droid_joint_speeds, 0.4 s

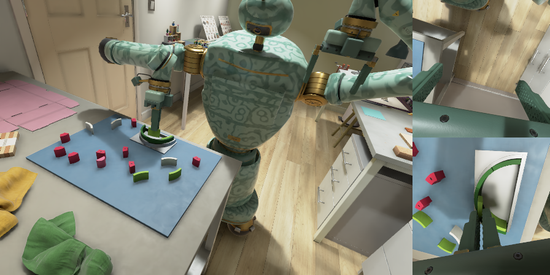R joints 108 65 -78 140 -132 111 117, 455 -235 840, 24 4 -97, -95 -19 -25, 6. L joints 151 53 -72 121 -104 154 -161, 344 226 1077, 0 0 -100, 0 100 0, 110. Torso joints 127. Base. Camera 977 78 1218, -81 -21 -55, -34 93 15

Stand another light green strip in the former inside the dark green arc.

[-0.12, 0.00, -0.06, 0.01, -0.08, -0.14, -0.07, 0.97, 0.00, 0.00, 0.00, 0.00, 0.00, 0.00, 0.00, 0.00, 0.000, 0.000, 0.000, 0.000]
